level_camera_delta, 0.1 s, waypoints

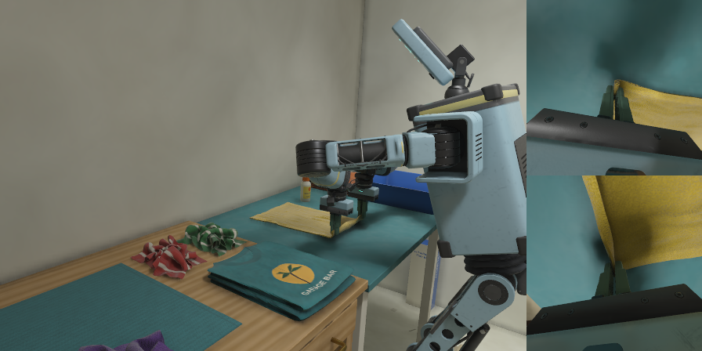R 411 543 1575, 2 100 1, -78 1 63, 6. L 270 542 1394, 0 100 0, -79 0 62, 5. Base. Camera 1381, 0 24 97, 100 -2 0

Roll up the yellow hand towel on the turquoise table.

R499501501491500489494 L500500500491500489499 B500500500
